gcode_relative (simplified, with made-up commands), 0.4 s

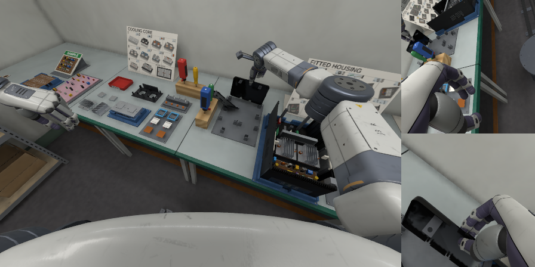R 803 -281 156, 0 0 -100, 93 -37 0, 0, tips 16 39 124, 23 53 125, 6 51 125, -10 41 57, -22 41 52. L 390 430 277, 0 0 -100, -8 100 0, 30, tips 15 -24 124, 23 -69 125, 7 -69 125, -10 -40 66, -22 -39 60. Base. Head 0 54. Camera 123 0 611, 58 0 -81, 0 -100 0

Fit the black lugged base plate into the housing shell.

T1 G91 G1 X0.0 Y0.2 Z4.6
T1 M100 (ring) -0.9 1.5 -1.1
T1 M100 (little) -0.6 1.7 -1.6
T2 G91 G1 X0.0 Y0.0 Z0.0 A0.0 B0.0 C0.0 S29.9
